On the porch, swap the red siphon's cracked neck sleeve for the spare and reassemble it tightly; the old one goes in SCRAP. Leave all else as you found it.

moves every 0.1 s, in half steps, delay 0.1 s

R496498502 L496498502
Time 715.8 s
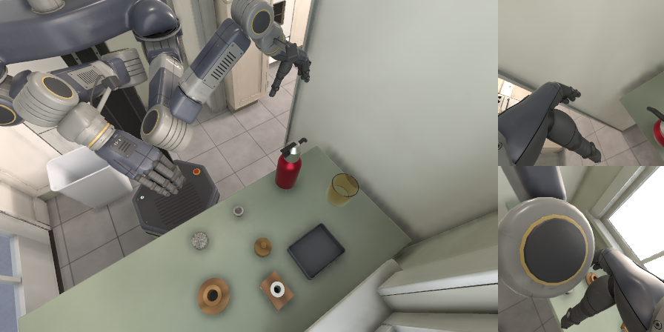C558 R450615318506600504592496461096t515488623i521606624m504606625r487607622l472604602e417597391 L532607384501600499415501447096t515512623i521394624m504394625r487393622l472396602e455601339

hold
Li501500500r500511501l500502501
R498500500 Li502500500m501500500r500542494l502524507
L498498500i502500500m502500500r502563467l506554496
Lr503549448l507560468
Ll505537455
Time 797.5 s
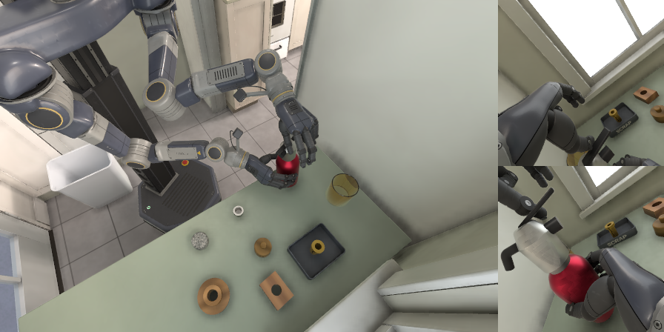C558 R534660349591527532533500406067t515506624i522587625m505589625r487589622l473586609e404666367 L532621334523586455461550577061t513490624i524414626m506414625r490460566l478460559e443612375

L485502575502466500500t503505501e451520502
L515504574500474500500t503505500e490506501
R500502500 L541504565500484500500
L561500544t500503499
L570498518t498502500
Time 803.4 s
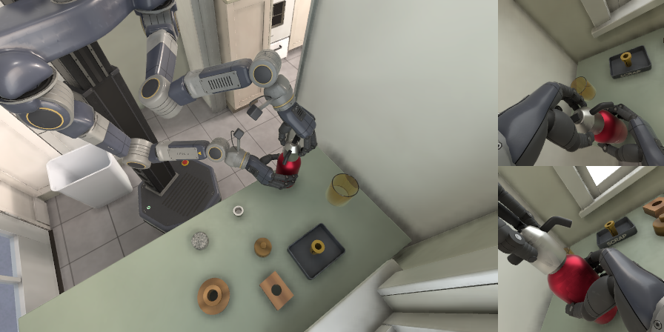C558 R534661349591528532533500406067t515506624i521588625m504589625r488589622l473586609e404666367 L535633349499600500414499551043t515485624i524426626m506427625r490460566l478460559e442608374

L498498502500502500500t505454482i497524492m499521491
L498498502498512500500r500500497l501500497
L500498502498522500500t504462487i498523494m500519494r500500497e512486499
L500498502500530500500t503468490i499520495m500516495r500500497l500500498
L498498500500536500500i498520495r500500497l500500498
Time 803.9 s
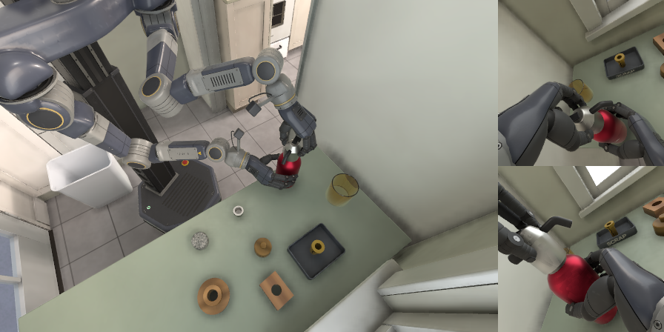C558 R534661349591528532533500406067t515506624i520588625m504589625r488589622l473586609e404666367 L535634349499600500420499560039t515481624i524427626m506428625r490460561l479460555e443607374

L498498500500540500500t502467490r500500497l500500498
L498498502500540500500
L498500502498538500500r500499498l500499498
L498500502498538500500t502465489i498521494m500517494
L498498502500540500500t502461486i497523493m500519493e533486510
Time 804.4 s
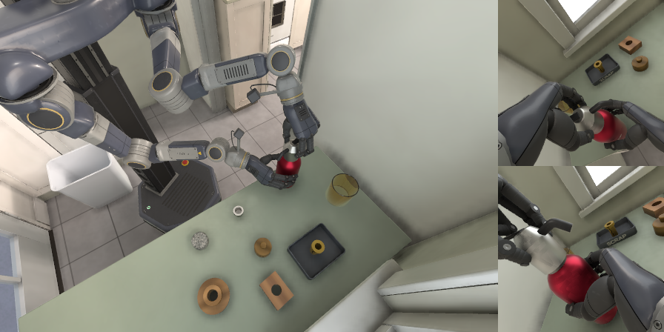C558 R534661349591528531533500406067t515506624i520588625m504589625r487589622l473586609e404666367 L535634349500600500447500585039t516481624i524426626m505428625r491459558l479460552e450604375

L498498502500540500500t502457483i497526492m500521492r499499499l500499499
L498500500498540500500t501455482i497527492
L496500502500540500500r499499499
L496500502500540500500r500498499
L498500502500538500500
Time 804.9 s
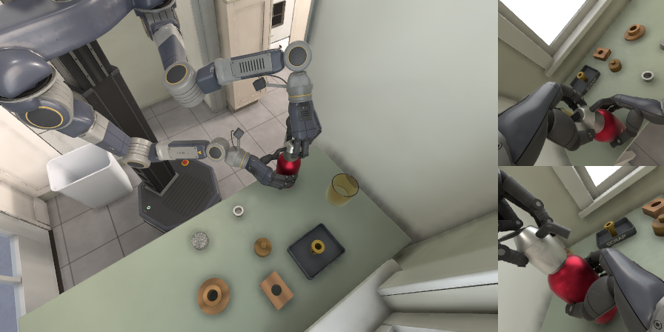C558 R534661349591528531532500405067t515506624i520588625m504589625r487589622l473586609e404665368 L535633349500600500482500598038t519481624i525426626m505429625r490458556l478458551e459601378

L498500502500534502500t497456482e534486516
L496500504500530502500
L496500504500520500500
Lt493456482i497528491
hold
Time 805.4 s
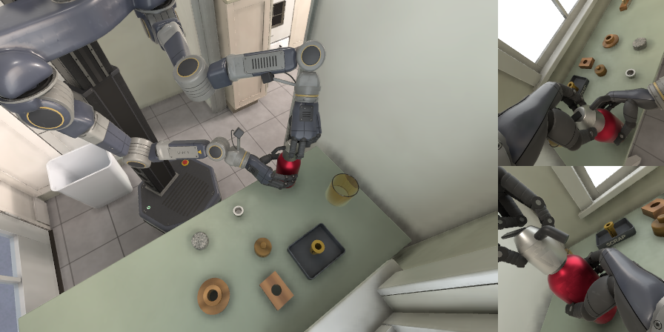C558 R534661349591528530531500405067t515506624i520587625m504589625r487589622l473586609e404666368 L535633349500600500505500600038t523480624i524426626m505430625r490457556l478458551e466599381

Lt491456482
hold
L498500502500510500500t490456482
L498500502500518500500
L496500504502522502500t488456482
L496500504502524502500
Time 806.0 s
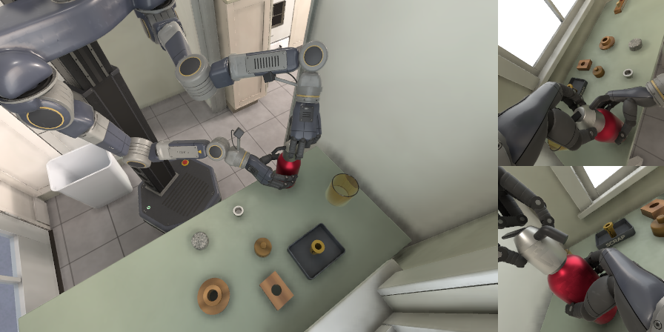C558 R534661349591528529531499405067t515506624i520587625m504589625r487588621l473586609e404666368 L535633349500600499512501599038t523480624i524426626m505430625r490457556l478458551e468599382

hold
L496500504500510500500
hold
hold
Rt500525498i500488500m501493500r500496500 L496500504502496500500t492477494i500515497m501510497
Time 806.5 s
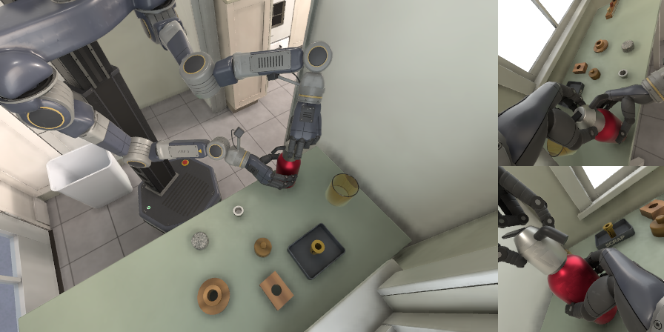C558 R534661349591528529530499405067t515506624i520587625m504589625r487588621l473586609e404666368 L535633349500600499518501598037t524480624i523425626m504430625r490457556l478458551e470598383

Rt501500500i500499500m500499500r500499500 L496500504502488500500t499500500i500501500m500501500
Rt500499500i500502500m500502500r500502500l500502500 Lt500501500i500499500m500499500
Rt500499500i499503500m500503500r500503500l501501500 L496502502500500500500t500502500i500497500m500497500
Rt500499500i500504500m500505500r500505500l500504500 Lt499502500i500496500m500496500
Rt500492499i500508500m500508500r500508500l500504499 Lt497507500i500493500m500493500r500501502l500501501
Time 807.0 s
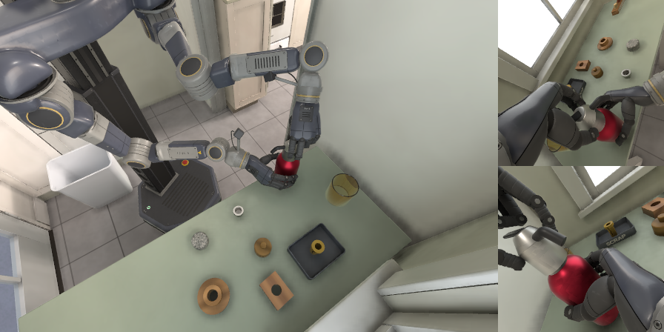C558 R534661349591528531532500405073t515502624i520589625m504591625r487591621l473588609e404666368 L535634349500600500512500599044t525483624i523422626m504427625r490457556l478458551e468599382

Rt500486499i501513500m500514500r500513500l500510496 L498498502t494511500i500488500m501485500r500500504l501503503
R494498501t500489499i501509500r500509500l500511495 L498494502t493509500i500493499m502489500r500501504l501502505
R480492496t500496500i501504500m500505500r500505500l499511495 L498478500t494504500i500498499r500502506l500501503
R463488490t500501501m500498500r500501500 L498458500l500500502
R440482481t500502501e485506492 L496440502500496500500t498500500r500500502l500500502e506462503
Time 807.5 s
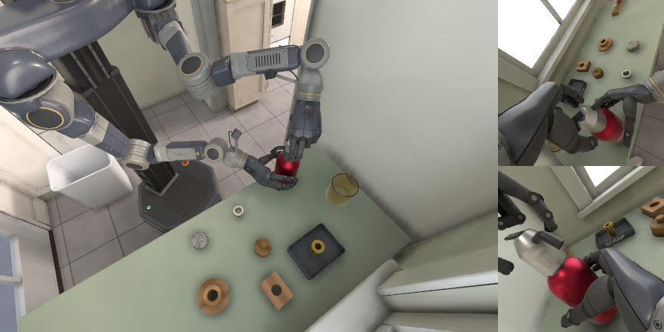C558 R532660348591528532533501406096t515489623i521602625m504605625r487603622l473601604e402667367 L535631349500600500512500599065t517493624i523413625m506413625r490459562l478461555e468598382

R422476477r500499500e440518477 L496432502500488500500r500500502
R414474476 L496444500500480500500r500500502l501500502
R418478474 L496462500500472500500i501501500
R438480479 L496472500500468500500l500500502
R457486485 L498476502500468500500r500501501
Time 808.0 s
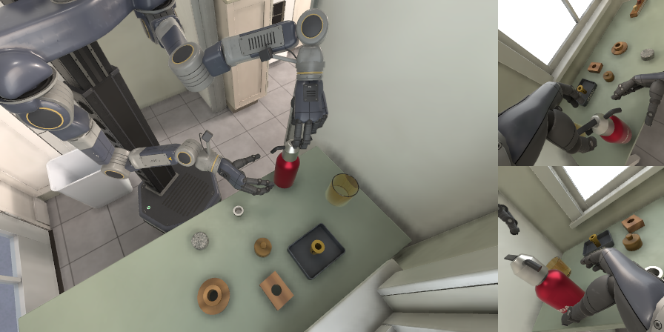C558 R511655342591528532533501406096t515491624i521602625m504603625r487603622l472602603e386671360 L534617349500600500494500600065t516493624i524414625m506413625r490459565l479461558e466591381

R478494495 L498478502500472500500l500500501
R494498501 L498480504502476500500
L498488502500486500500
hold
L498500502
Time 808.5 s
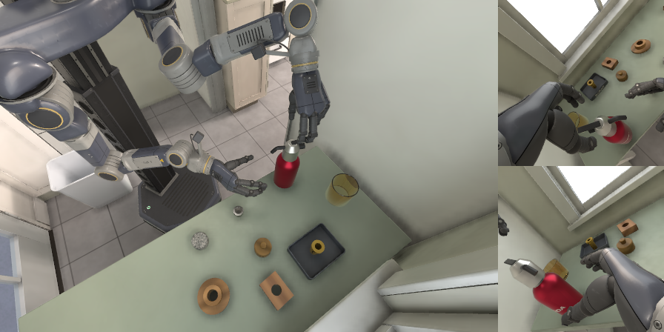C558 R508653340591528532533501406096t515491624i521602625m504603625r487603622l472602603e381671358 L534612349499600500474500597065t516493624i524414625m506413625r490460566l479461559e461590379

hold
hold
hold
hold
hold
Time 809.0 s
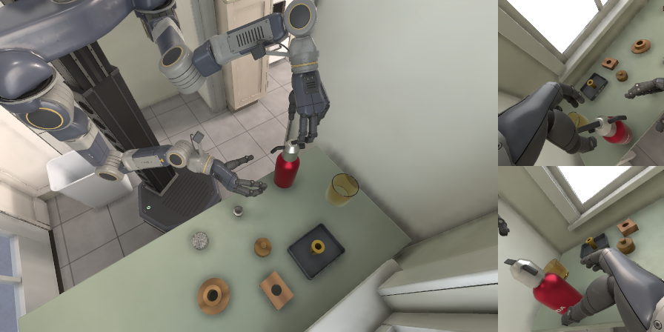C558 R508653340591528532533501406096t515491624i521602625m504603625r487603622l472602603e381671358 L534612349499600500474500597065t516493624i524414625m506413625r490460566l479461559e461590379

hold
hold
hold
hold
hold
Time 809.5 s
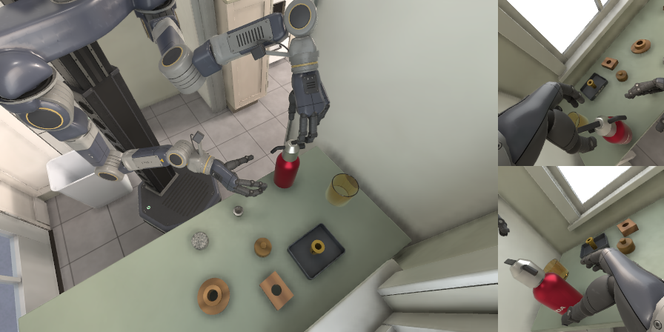C558 R508653340591528532533501406096t515491624i521602625m504603625r487603622l472602603e381671358 L534612349499600500474500597065t516493624i524414625m506413625r490460566l479461559e461590379

done
